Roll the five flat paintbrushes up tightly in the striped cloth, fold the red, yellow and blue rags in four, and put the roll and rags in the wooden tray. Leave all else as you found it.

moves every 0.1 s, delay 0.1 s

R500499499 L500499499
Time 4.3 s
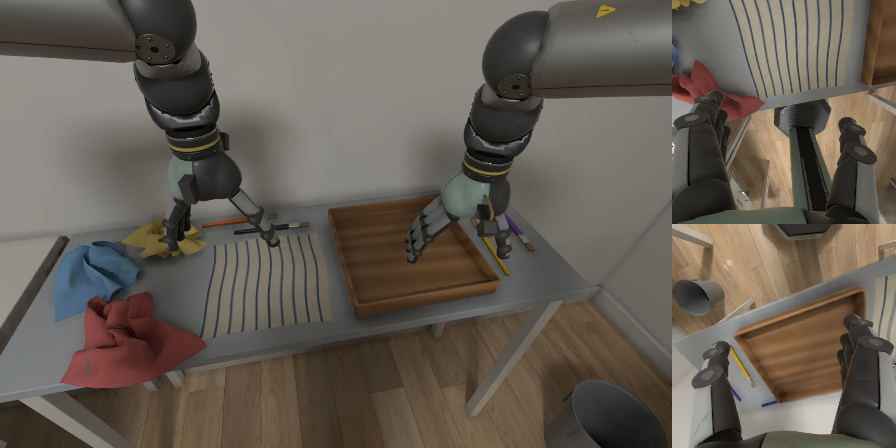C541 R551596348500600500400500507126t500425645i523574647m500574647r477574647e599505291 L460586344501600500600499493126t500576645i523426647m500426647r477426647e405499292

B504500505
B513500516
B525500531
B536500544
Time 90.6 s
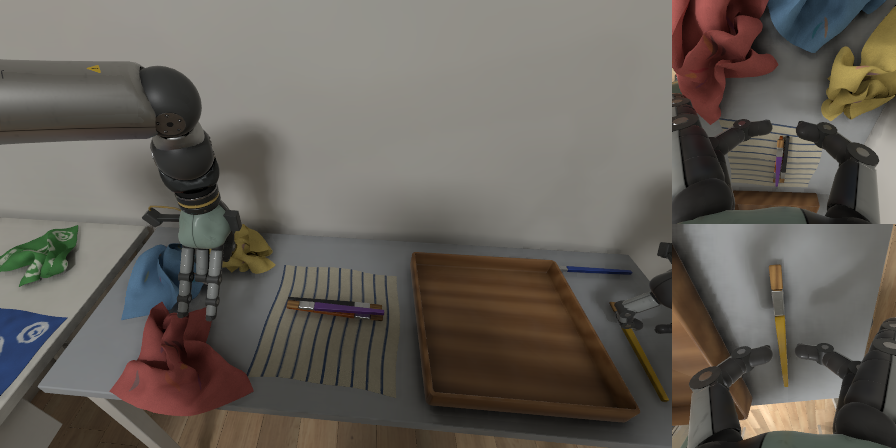C541 R638629332500600501599500483023t500479628i523602630m500519630r477600632e642535260 L451611349500600500508500600024t500522629i523399631m500480630r477398629e397521303

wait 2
R498499499
R497499500
hold
R499498499
hold
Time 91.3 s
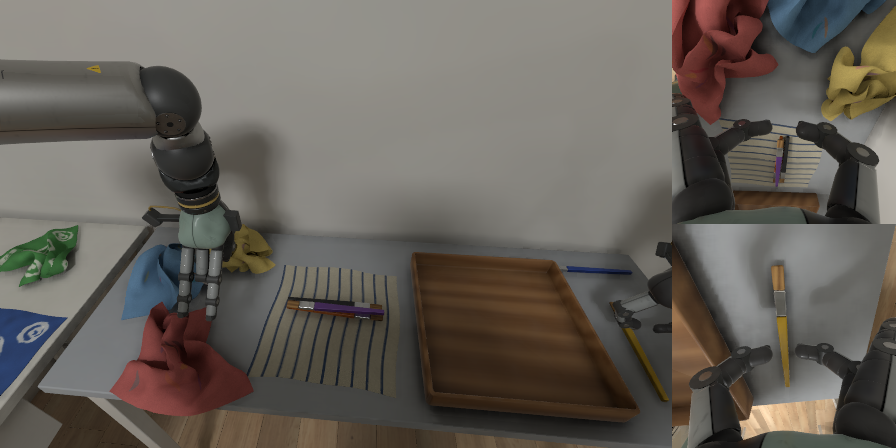C541 R637628332500600501599500483023t500479628i523602630m500519630r477600632e642535260 L451611349500600500508500600024t500522629i523399631m500480630r477398629e397521303

hold
R499501499500500499500
R498504499
R498508498499500499500
R498511498
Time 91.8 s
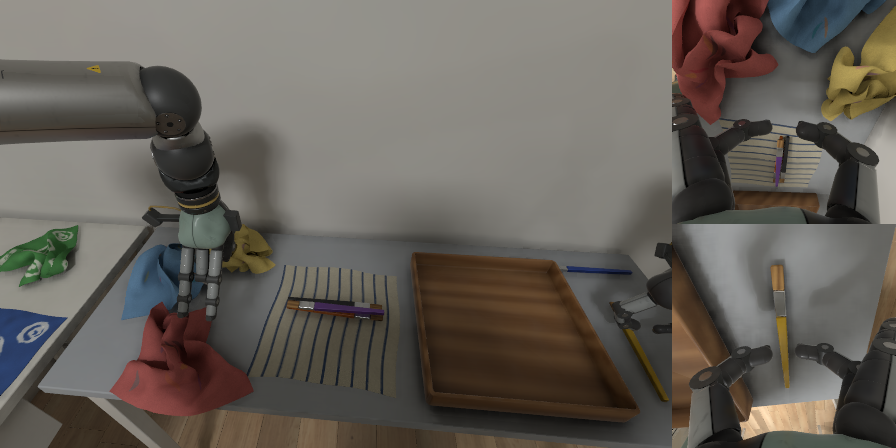C541 R637629332500600500599500483023t500479628i523602630m500519630r477600632e642535260 L451611349500600500508500600024t500522629i523399631m500480630r477398629e397521303

R498512498500500499500
R499512498
R499509498500500499500e501508502
R499505499e501508502
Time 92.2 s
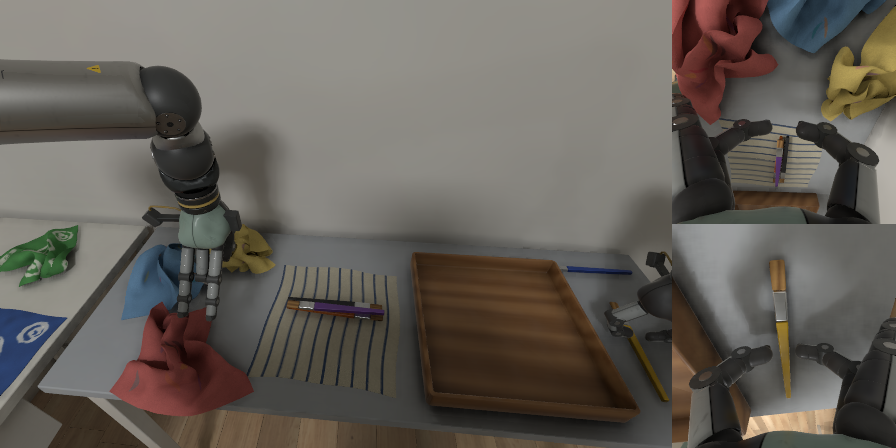C541 R637635331502600500599498483023t500479628i523602630m500519630r477600632e642537262 L451611349500600500508500600024t500522629i523399631m500480630r477398629e397521303

hold
hold
hold
R500499499
R500500499
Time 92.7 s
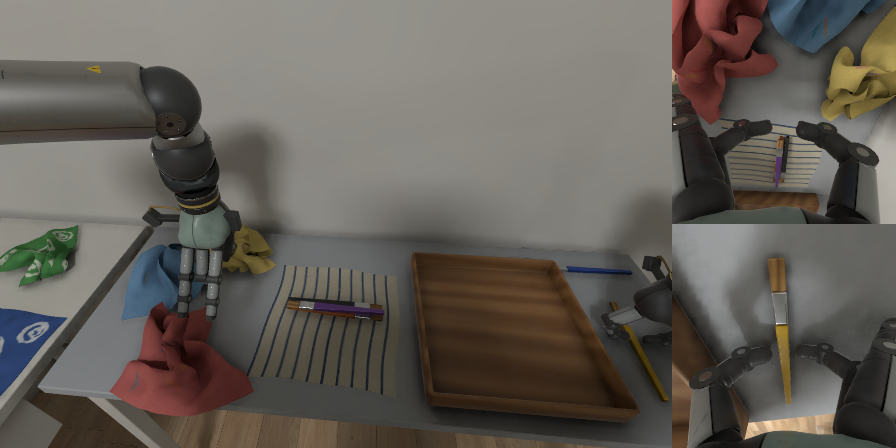C541 R637637331502600500599498483023t500479628i523602630m500519630r477600632e642539262 L451611349500600500508500600024t500522629i523399631m500480630r477398629e397521303

R499500499
R499500499
R499500499
R499500499
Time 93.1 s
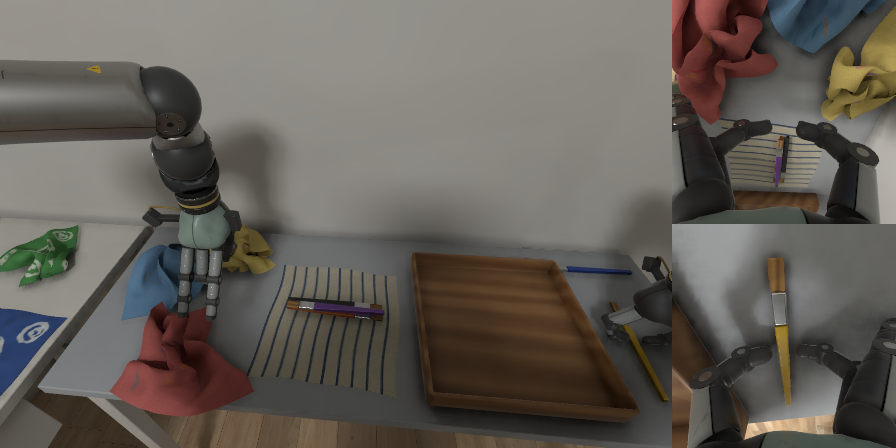C541 R637637331502600499599498483023t500479628i523602630m500519630r477600632e642539262 L451611349500600500508500600024t500522629i523399631m500480630r477398629e397521303

R499500499
hold
hold
hold
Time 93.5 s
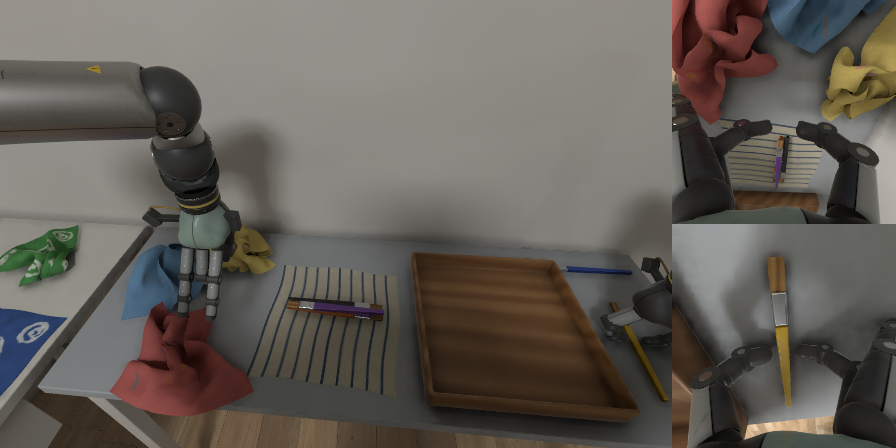C541 R637638331502600499599498483023t500479628i523602630m500519630r477600632e642540262 L451611349500600500508500600024t500522629i523399631m500480630r477398629e397521303

Rt500503500m500497500r500503497
Rt500505500m500495500
hold
Rt500504500m500495500
Rm500495500
Rt500503500m500495500
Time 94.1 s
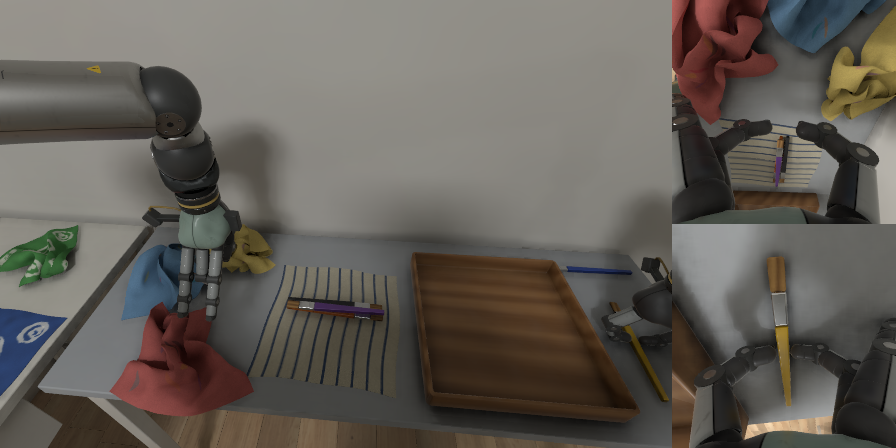C541 R637638331502600499599498483014t500483628i523602630m500514630r477599632e642540262 L451611349500600500508500600024t500522629i523399631m500480630r477398629e397521303

Rt500503500m500495500
R499500499t500499500m500499500
Rt500501498i500498501m500496497r500501499
Rt500502498i500495505r500498502
R500500500t500504498i500494505m500495497r500496503
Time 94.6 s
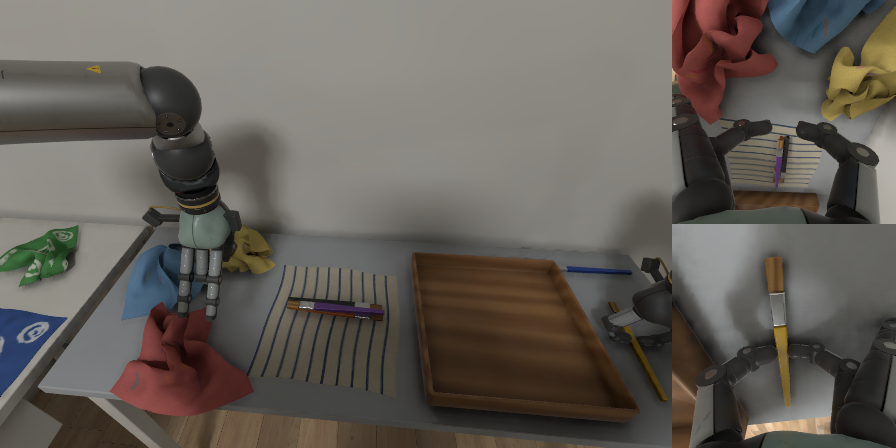C541 R637638331502600500599498483009t500484629i523601630m500511631r477599633e642540262 L451611349500600500508500600024t500522629i523399631m500480630r477398629e397521303

Rt500503499i500494505r500495503
Ri500494505r500495504
R499500499i500494505r500493505
hold
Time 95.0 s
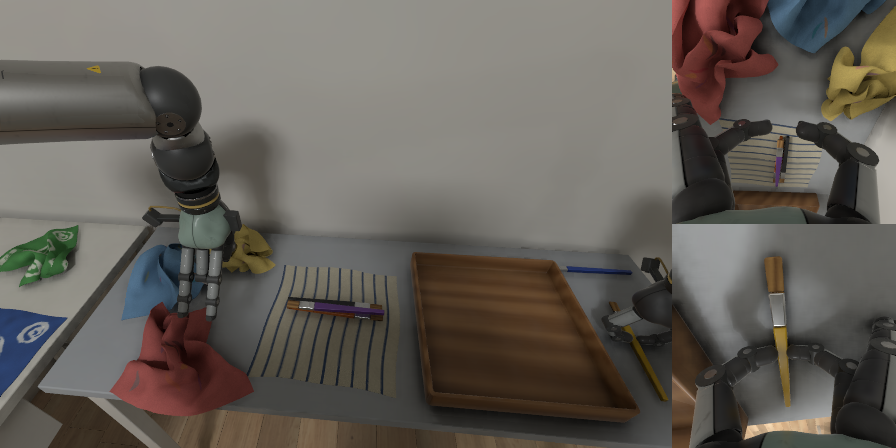C541 R637638331503600499599497483008t500485628i523597634m500510630r477596635e642540262 L451611349500600500508500600024t500522629i523399631m500480630r477398629e397521303

hold
R498500499
Rr500493504
hold
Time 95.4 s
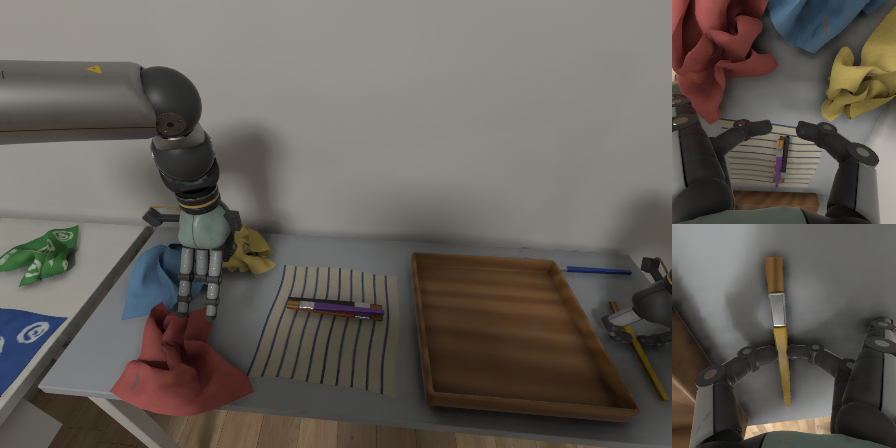C541 R637638331503600499598497483008t500485628i523595635m500510630r477595636e642540262 L451611350500600500508500600024t500522629i523399631m500480630r477398629e397521303

hold
R499500499
Rr500493504
hold
R498500499
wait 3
R499496499
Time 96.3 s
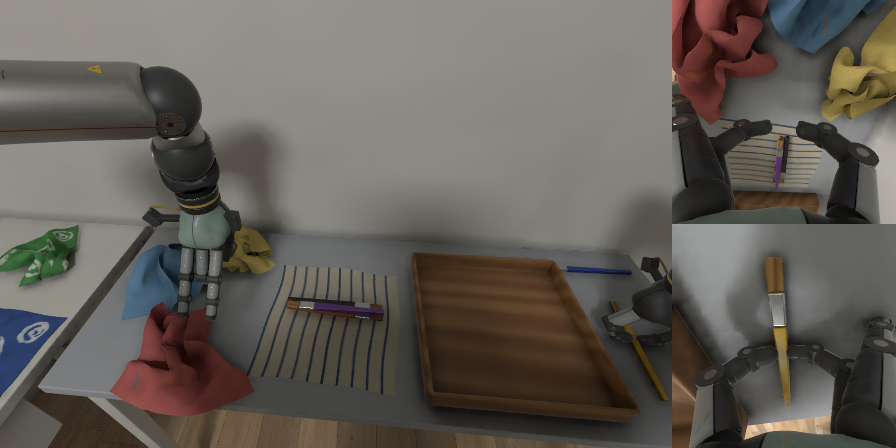C541 R637638331503600499598497483008t500485628i523595636m500510630r477592637e642539262 L451611350500600500508500600024t500522629i523399631m500480630r477398629e397521303

R499493499
R499491499
R499490499m500496499r500496502
R499490499
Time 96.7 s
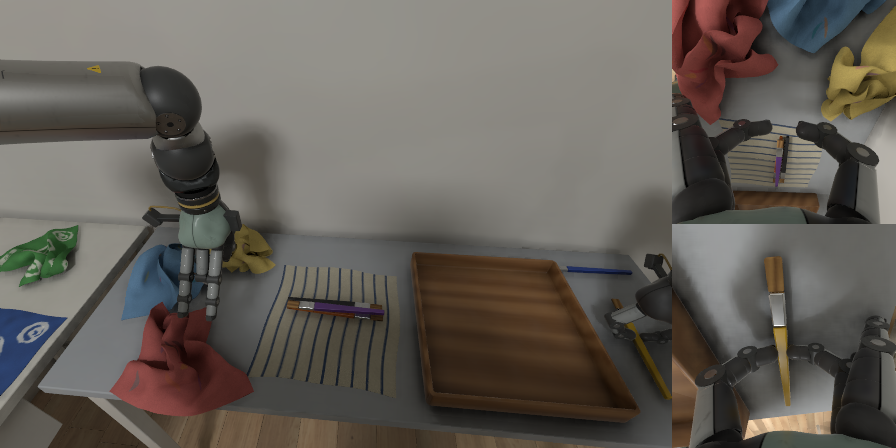C541 R637635331502600499599498483008t500485628i523592638m500510630r477587640e642539262 L451611349500600500508500600024t500522629i523399631m500480630r477398629e397521303

R499491499
Rt500503499m500495498r500498502
hold
hold
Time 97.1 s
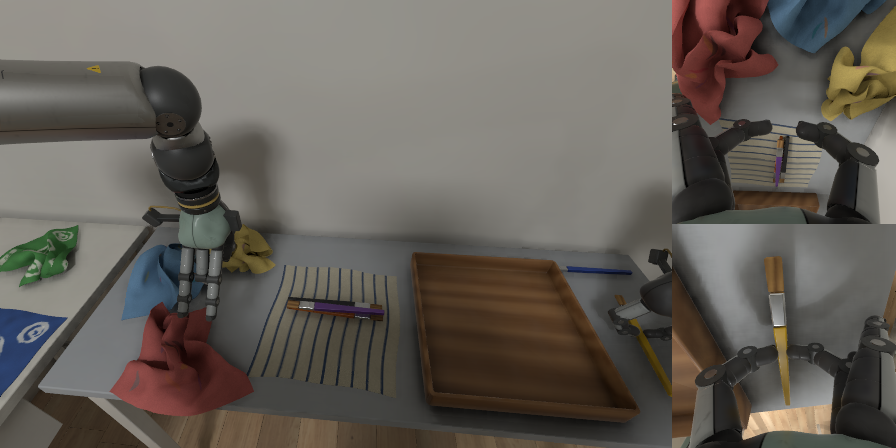C541 R637632331502600500599498483008t500485628i523592638m500510630r477584642e642538261 L451611349500600500508500600024t500522629i523399631m500480630r477398629e397521303

R499493499500501500500
R499487499500502500500
R498477500501503501500
R495469501500505501500
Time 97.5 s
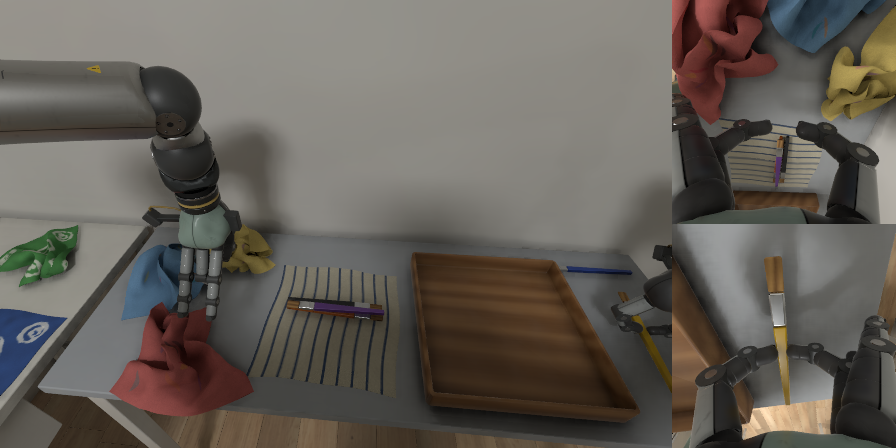C541 R637629331502600499598498481008t500485629i523592638m500510631r477583643e642538260 L451611349500600500508500600024t500522629i523399631m500480630r477398629e397521303

R485468502500508501500
R472473505500511501500
R462484505499514500500
R456492505499515500500e490490517
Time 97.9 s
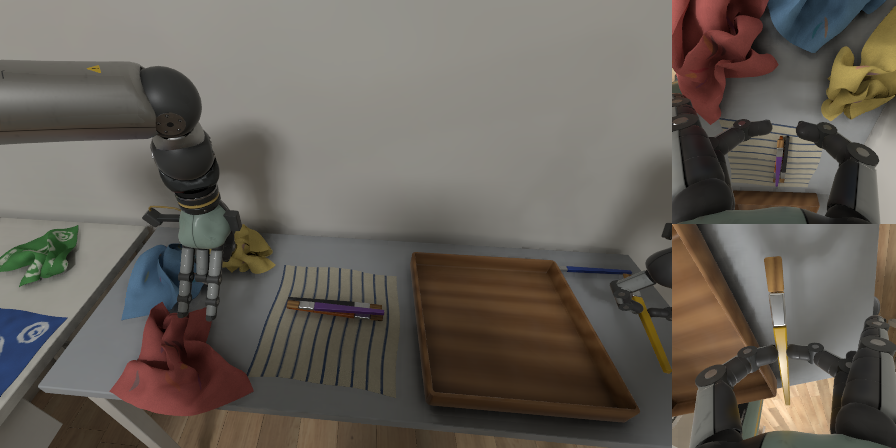C541 R628617333500600500595500468008t500485629i523592638m500510631r477583643e641534261 L451611349500600500508500600024t500522629i523399631m500480630r477398629e397521303

R453496505500515500500e488490519
R452498505500515500500e486487520
R452499505499515500500e483485523
R452499506500515500500e482488525
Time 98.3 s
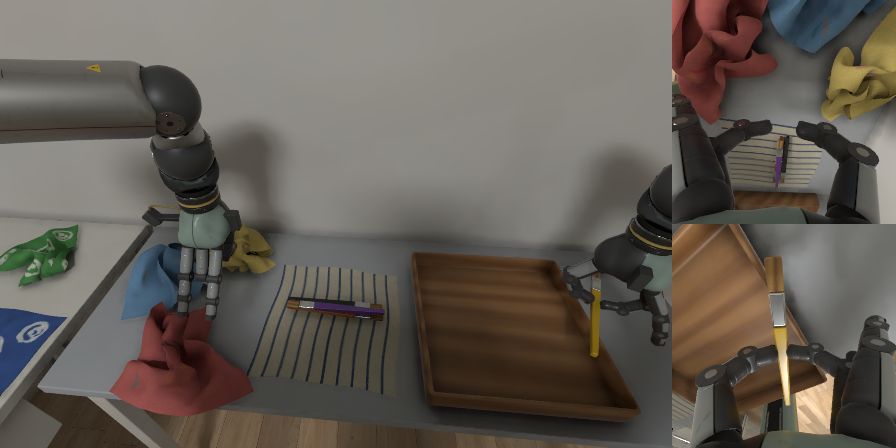C541 R608616335500600499585499447008t500485629i523592638m500510631r477583643e637529268 L451611349500600500508500600024t500522629i523399631m500480630r477398629e397521303

R453499506500515500500e482493525
R453499505500515500500e480495526
R453498505500515500500e478494526
R452498506500515500500e473488526
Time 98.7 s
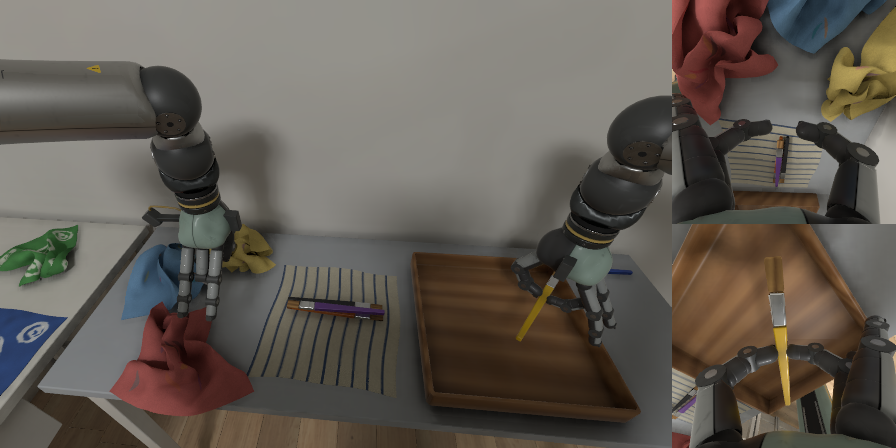C541 R587616338501600499571498430008t500485629i523592638m500510630r477583643e629525278 L451611349500600500508500600024t500522629i523399631m500480630r477398629e397521303

R453499506500514500500e471488526
R453499505500514500500e472494525
R454499505500515500500e472499525
R453499506500515500500e470501525
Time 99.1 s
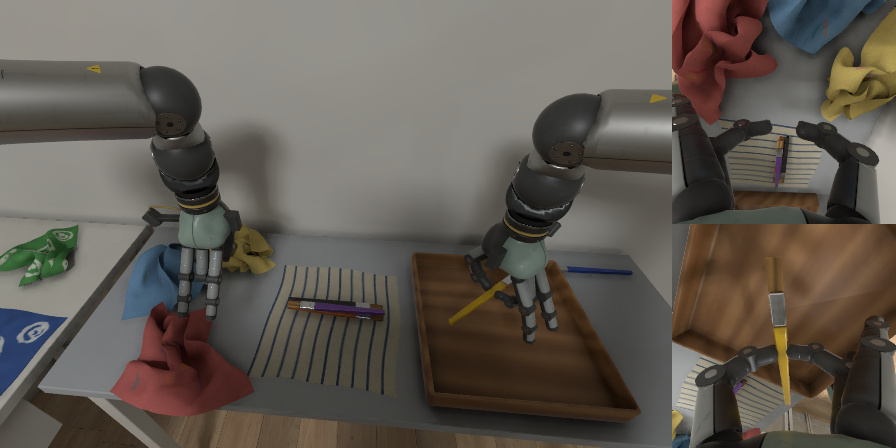C541 R567616340501600498554498416008t500485629i523592638m500510630r477583643e617520288 L451611349500600500508500600024t500522629i523399631m500480630r477398629e398521303

R453499506500515500500e469501524
R453499505500515501500e465496521
R454499505500514501500e462493519
R454499506500514500500e461497519
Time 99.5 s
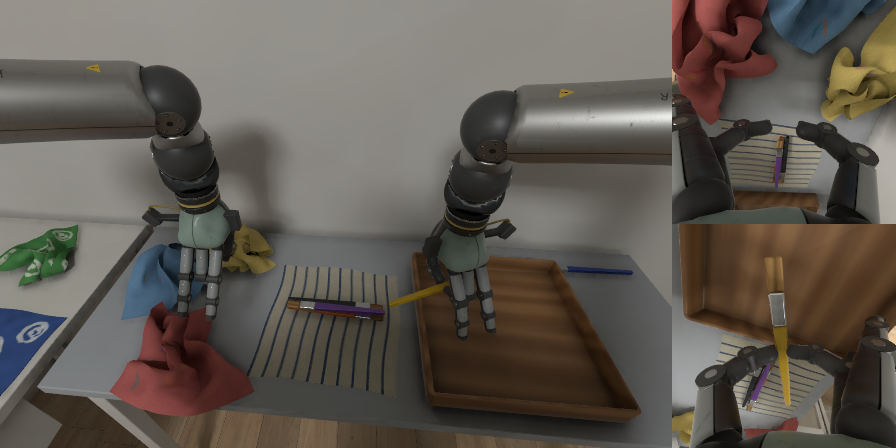C541 R546616342500600497533497406008t500485629i523592638m500510630r477583643e603519298 L451611349500600500508500600024t500522629i523399631m500480630r477398629e397521303

R454499506500515500500
R454499506500515500500
R454500506500515500500
R454502505500515500500e458503511
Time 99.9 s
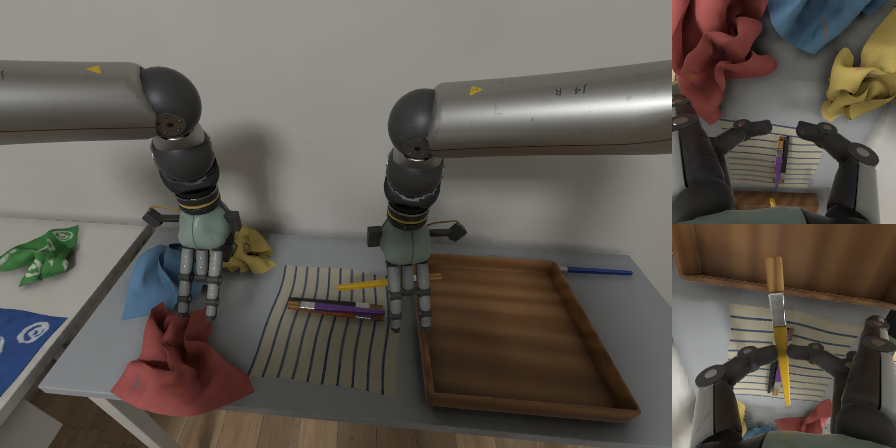C541 R525616345500600497512497401008t500485629i523592638m500510630r477583643e586520306 L451611349500600500508500600024t500522629i523399631m500480630r477398629e398521303

R458507504500513500500e458501508
R463513504500510500500e462508508
R472521503500506501500
R481527502500503501500
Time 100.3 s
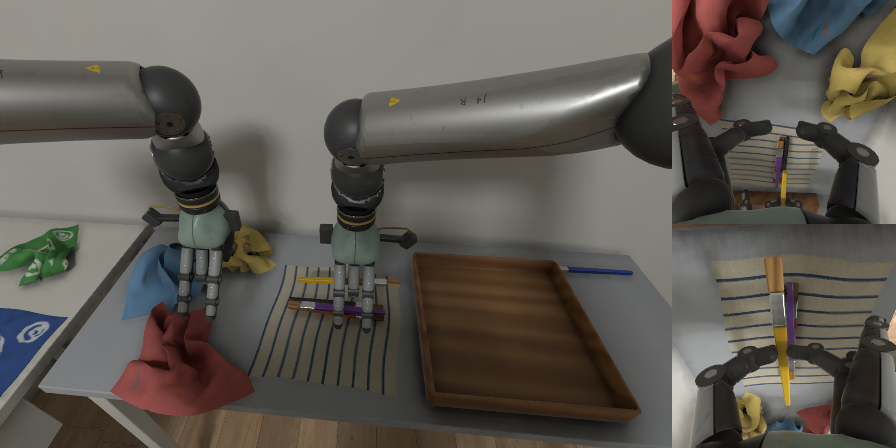C541 R507620347500600496494496400008t500485629i523592638m500510630r477583643e569521310 L452611349500600500508500600024t500522629i523399631m500480630r477398629e398521303

R491522501
R496513499
R499505499
hold
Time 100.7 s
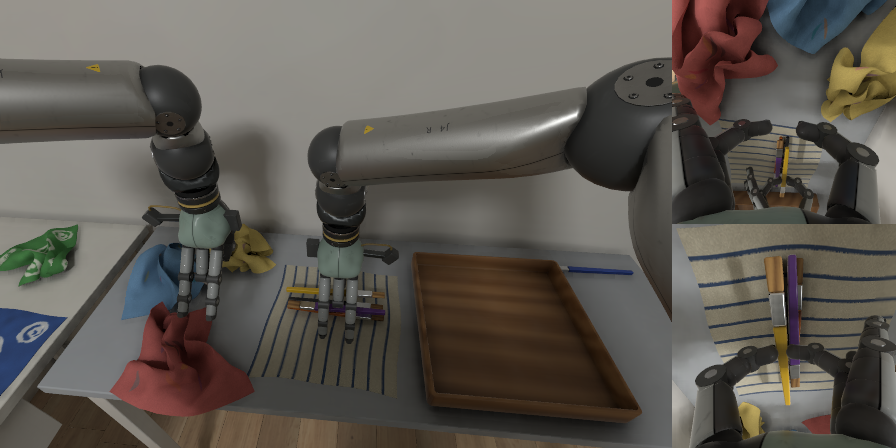C541 R503629347500600496492496400008t500485629i523592638m500510630r477583643e563528312 L452611349500600500509500600024t500522629i523399631m500480630r477398629e398521302

hold
R501499499500501500500
hold
hold
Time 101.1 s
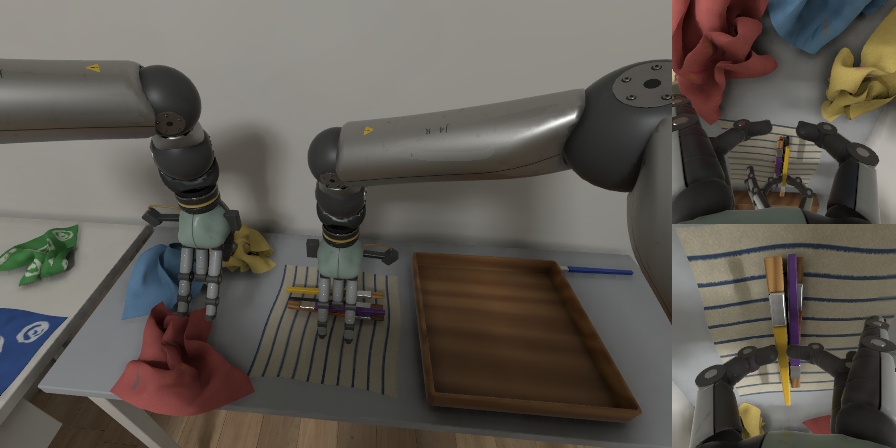C541 R503629348500600496491496400008t500485629i523592638m500510630r477583643e563528312 L452611349500600500508500600024t500522629i523399631m500480630r477398629e398521302

hold
hold
R502500498
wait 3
R501501499
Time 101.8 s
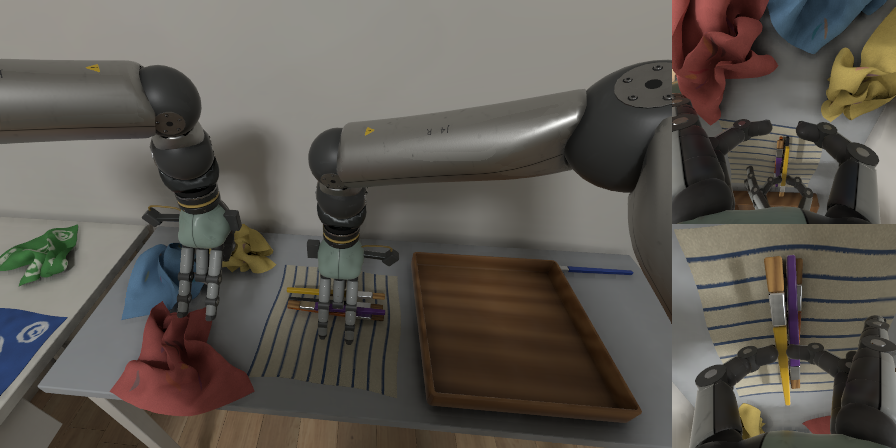C541 R503629347500600496491496400008t500485629i523592638m500510630r477583643e563528312 L452611349500600500508500600024t500522629i523399631m500480630r477398629e398521303

R501503499
R501506499500499500500
R501507499
R501506498
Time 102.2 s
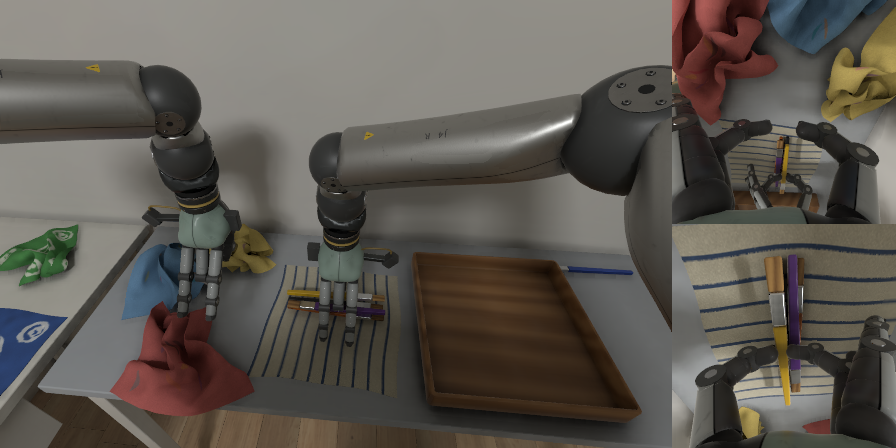C541 R503631347500600495492495400008t500485629i523592638m500510630r477583643e563529313 L452611349500600500508500600024t500522629i523399631m500480630r477398629e398521303

R501504498
R501502499
hold
hold
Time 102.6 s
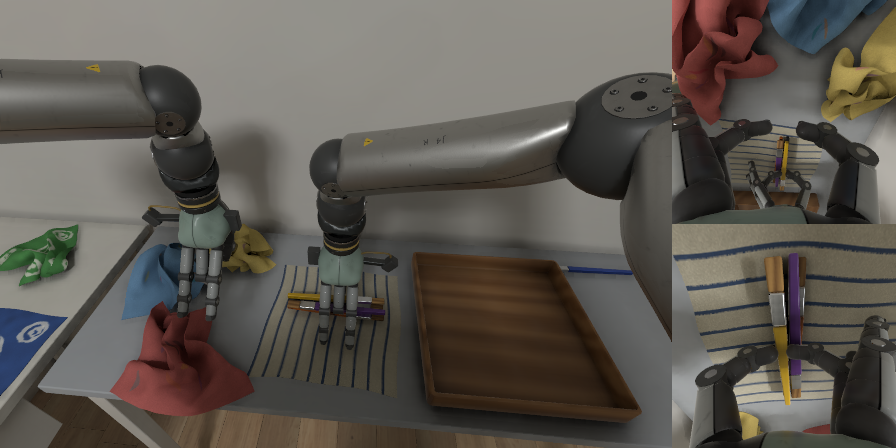C541 R503633347500600496492496400008t500485629i523592638m500510630r477583643e563531313 L452611349500600500508500600024t500522629i523399631m500480630r477398629e398521303

hold
Rt500502500m500497499
Rt500501500m500499500
Rt500499500m500501500
hold
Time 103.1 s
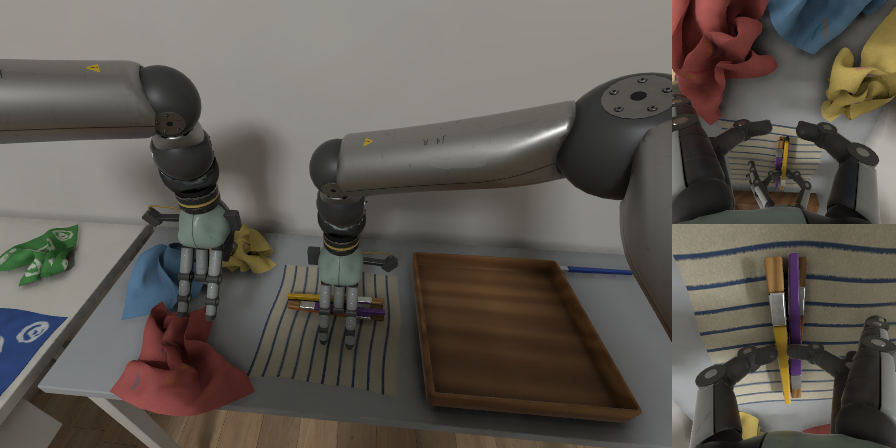C541 R503633347500600496492496400009t500484629i523592638m500511631r477583643e563531313 L452611349500600500508500600024t500522629i523399631m500480630r477398629e398521303

Rt500498499m500501499
Rt500498500i500502499m500503500r500504498
Rt500495500i500506495m500507500r500511493
Ri500508493m500507500r500513491
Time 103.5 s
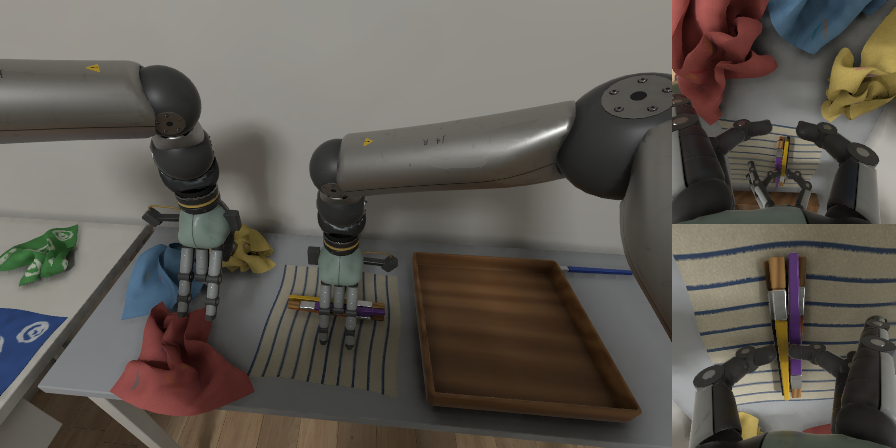C541 R503633347500600496492496400013t500483629i523592638m500513631r477585642e563531313 L452611349500600500508500600024t500522629i523399631m500480630r477398629e398521303

Rt500497500r500513491
Rt500499500i500507494r500509493
Rr500506495
Ri500506495
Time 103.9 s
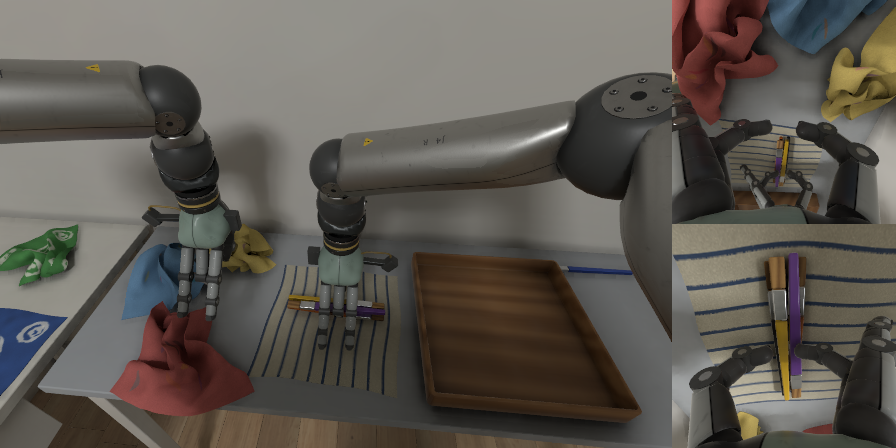C541 R503633347500600496492496400022t500479629i523596635m500519631r477600632e563531313 L452611349500600500508500600024t500522629i523399631m500480630r477398629e398521303

Ri500506495r500504496
Ri500506495r500504496
hold
hold
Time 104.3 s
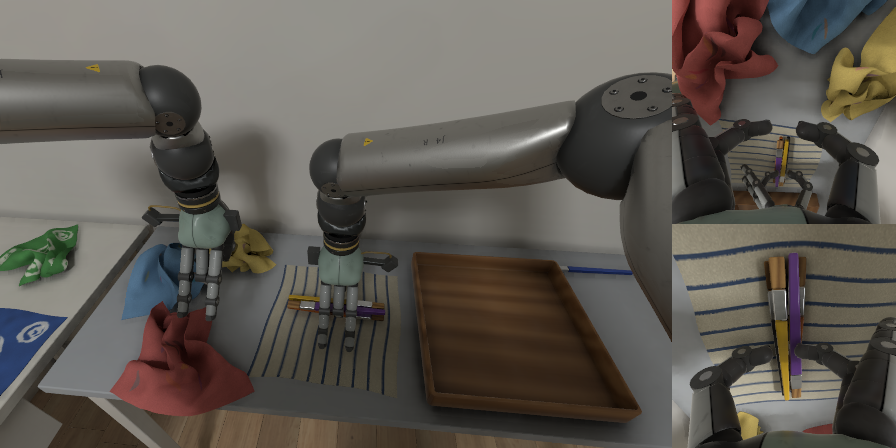C541 R503633347500600496492496400022t500479629i523601631m500519631r477599632e563531313 L452611349500600500508500600024t500522629i523399631m500480630r477398629e398521303

R501494499
R501488498
R500478498
R502469499
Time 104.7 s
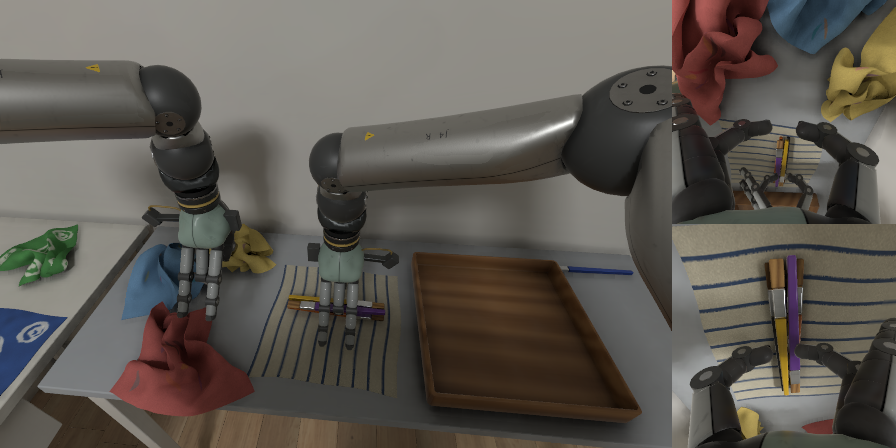C541 R504630347500600495492495400022t500479629i523602629m500519631r477599633e563529313 L452611349500600500508500600024t500522629i523399631m500480630r477398629e398521302

R512466500
R524468502r500504496
R535477504
R542489504e529490492
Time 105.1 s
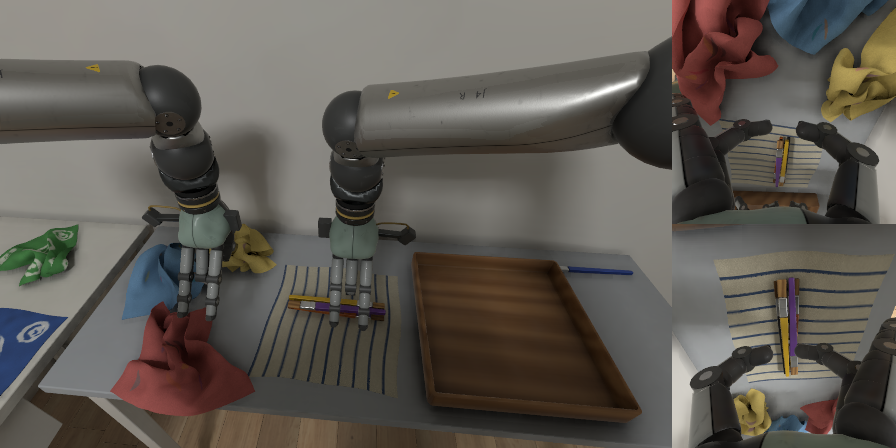C541 R510616348500600496492496400022t500479629i523602629m500519631r477598633e569522310 L452611349500600500508500600024t500522629i523399631m500480630r477398629e398521303

R546496505501500500500e532493492
R545499505r500504496e530497492
R546500504
R546500505
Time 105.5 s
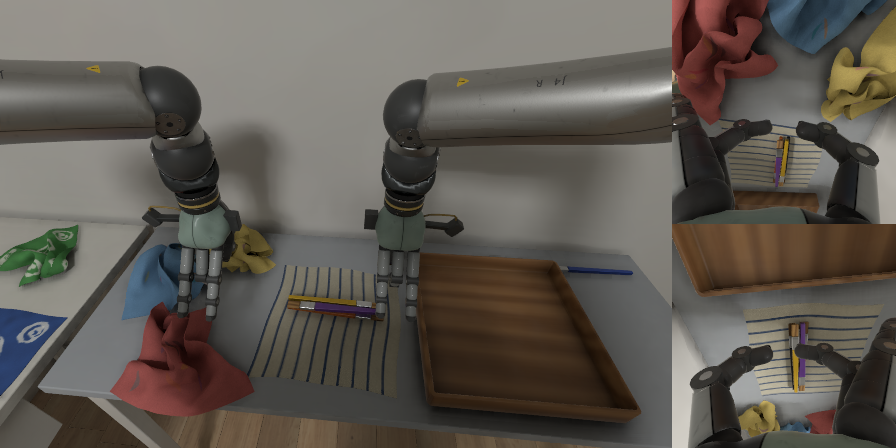C541 R529615351500600497492497400022t500479629i523602629m500519631r477598633e582518306 L451611349500600500508500600024t500522629i523399631m500480630r477398629e398521303

R546499506
R546499505r500504496
R545499505
R546500505501500500500
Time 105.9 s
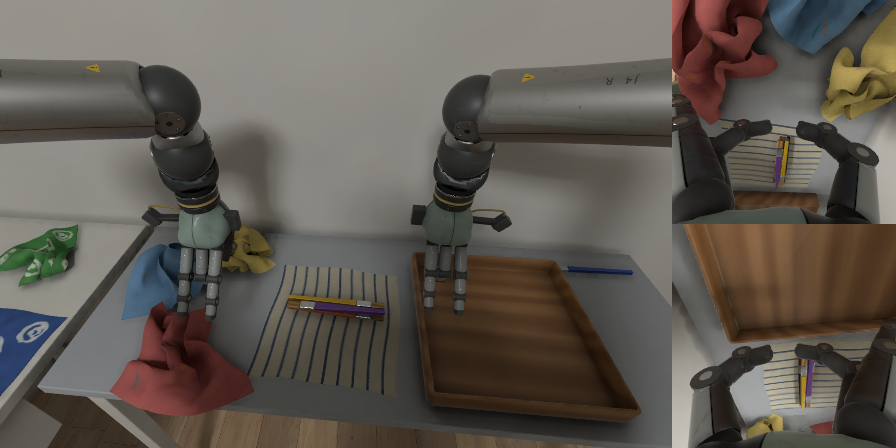C541 R549615354500600497492497400022t500479629i523602629m500519631r477598633e595518302 L451611349500600500508500600024t500522629i523399631m500480630r477398629e397521302

R545500505e519499489
R545499505r500504496
R544499505
R544500505
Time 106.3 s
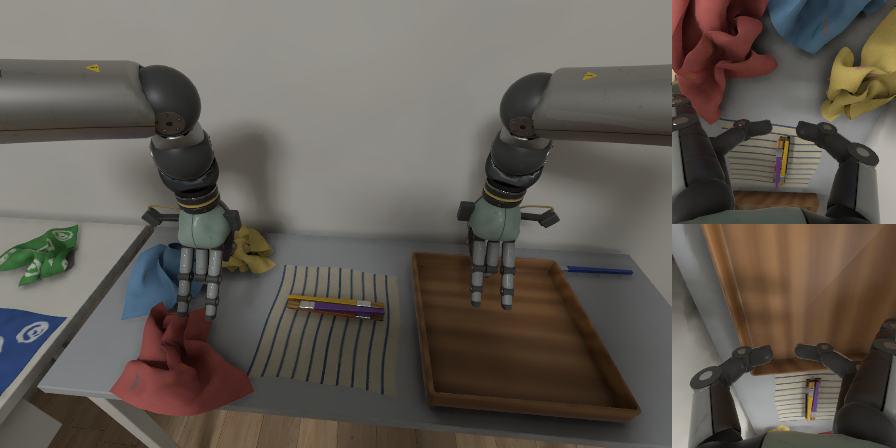C541 R569615358499600498492498400022t500479629i523602629m500519631r477598633e604518297 L451611349500600500508500600024t500522629i523399631m500480630r477398629e397521303

R544500505501499500500
R544499505r500504496
R545499505
R545499505
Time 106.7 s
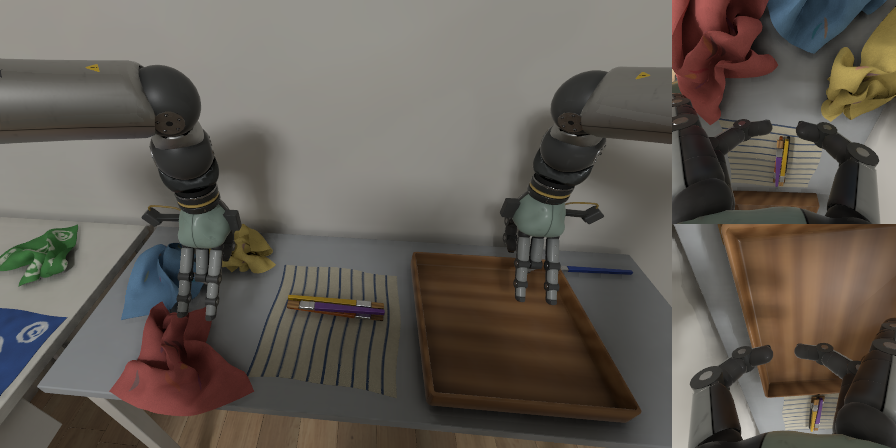C541 R589615361499600498493498400022t500479629i523602629m500519631r477597634e611519293 L451611349500600500508500600024t500522629i523399631m500480630r477398629e397521303

R545500505e508510499
R544500505r500504497
R545500505
R545500505501500499500
